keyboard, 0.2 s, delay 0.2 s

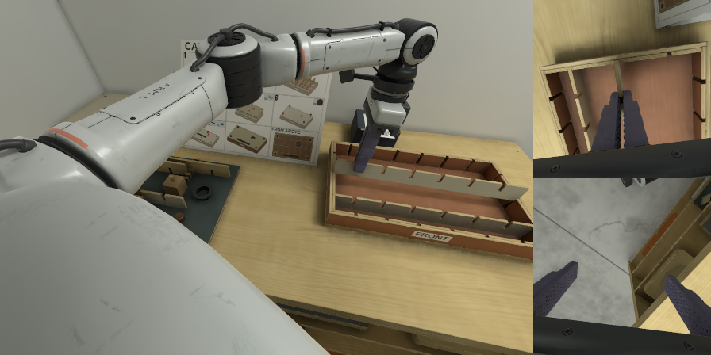R 451 301 -124, 0 100 0, -28 0 96, 128. L 221 379 407, -6 99 -9, 21 10 97, 5. Base. Head 41 46. Camera 462, 0 72 70, 100 0 0

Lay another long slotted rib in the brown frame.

L> a1 f4 s2 i2 x5
